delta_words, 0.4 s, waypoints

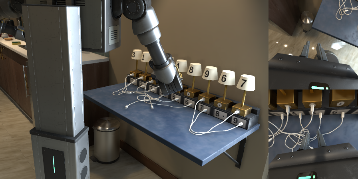R 204 478 1431, 31 86 41, 80 0 -60, 25. L -460 404 1502, 37 82 44, 77 0 -64, 25. Base. Camera 604, 1 33 94, 100 -3 0

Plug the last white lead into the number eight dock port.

R left 36 down 9 near 7 tipnear 4 cw 23 tipleft 4 L left 1 B500500500
